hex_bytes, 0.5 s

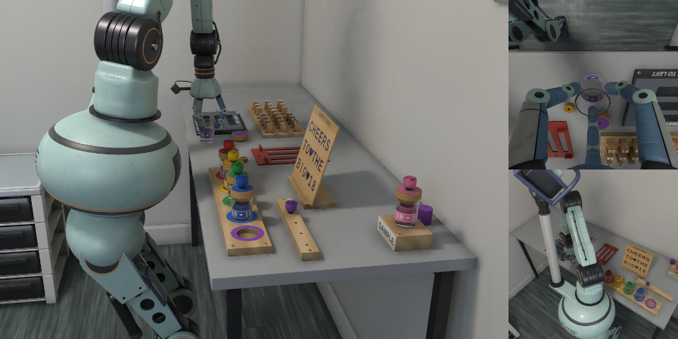R -144 530 1717, 0 100 1, 36 -1 93, 42, tips 0 -30 146, 24 14 146, -26 14 146. Base. Camera 594, 0 37 93, 100 -1 0

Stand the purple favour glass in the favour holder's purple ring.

53465E4D67FF7FF7E3CF180080080080080080080C806800800800800
